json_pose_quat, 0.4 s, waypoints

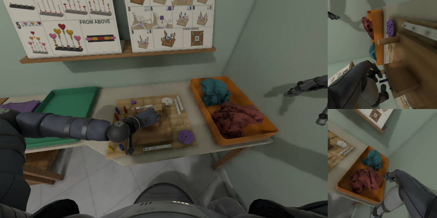R 361 -439 318, 0 0 -100, 100 0 0, 96, tips 15 -12 123, 21 106 124, 4 106 125, -13 107 122, -28 104 102. L 483 76 113, 82 13 -56, -16 99 -1, 10, tips 17 -30 107, 18 -64 108, 6 -44 72, -10 -40 63, -21 -39 58. Base. Head 0 49. Camera 128 0 570, 66 0 -75, 0 -100 0
{"right": {"position": [0.361, -0.439, 0.318], "rotation": [0.000, -0.707, -0.707, 0.000], "gripper": 0.096, "thumb": [0.015, -0.012, 0.123], "index": [0.021, 0.106, 0.124], "middle": [0.004, 0.106, 0.125], "ring": [-0.013, 0.107, 0.122], "little": [-0.028, 0.104, 0.102]}, "left": {"position": [0.483, 0.076, 0.113], "rotation": [0.466, -0.073, 0.881, 0.035], "gripper": 0.010, "thumb": [0.017, -0.030, 0.107], "index": [0.018, -0.064, 0.108], "middle": [0.006, -0.044, 0.072], "ring": [-0.010, -0.040, 0.063], "little": [-0.021, -0.039, 0.058]}, "base": [0.000, 0.000, 0.000], "head": [0.000, 0.853]}

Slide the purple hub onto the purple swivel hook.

{"left": {"position": [0.483, 0.076, 0.121], "thumb": [0.017, -0.029, 0.107], "index": [0.018, -0.065, 0.108], "middle": [0.006, -0.044, 0.073], "ring": [-0.010, -0.040, 0.066], "little": [-0.021, -0.039, 0.060]}}
